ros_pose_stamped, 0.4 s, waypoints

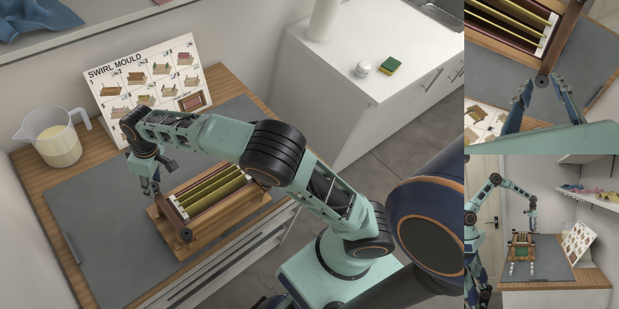R 501 303 167, 1 0 -100, -64 77 0, 46. Base. Camera -1 470 1052, 42 -39 -82, -60 -80 8
pose: {position: {x: 0.5012, y: 0.3030, z: 0.1674}, orientation: {x: -0.337, y: 0.941, z: -0.001, w: 0.003}}
gripper: {position: 0.0460}
base: {forward: 0.0000, left: 0.0000, turn_left: 0.000}

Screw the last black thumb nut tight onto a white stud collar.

pose: {position: {x: 0.5016, y: 0.3021, z: 0.1669}, orientation: {x: -0.655, y: 0.755, z: -0.003, w: -0.002}}
gripper: {position: 0.0483}
